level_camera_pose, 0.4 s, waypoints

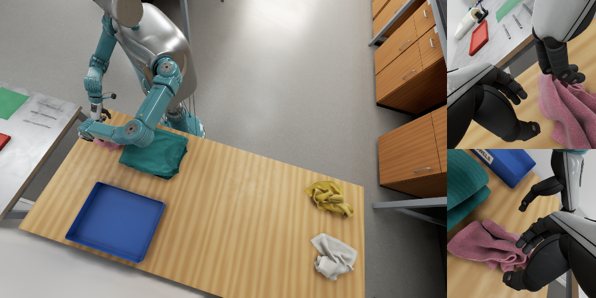R -619 958 527, 1 100 4, -33 4 -94, 43, tips 15 18 124, 21 76 125, 4 76 125. L -649 962 413, 5 100 0, 99 -5 -15, 43, tips 15 -18 124, 21 -76 125, 4 -76 125. Base. Camera 1887, 7 93 36, 100 -7 0
R345740382501600504467504406043t500500500i500500500m500500500 L338741353505600500599495485043t500500500i500500500m500500500 B500500500

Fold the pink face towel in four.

R362749373500600500455500411043 L341753349500600500586500449043
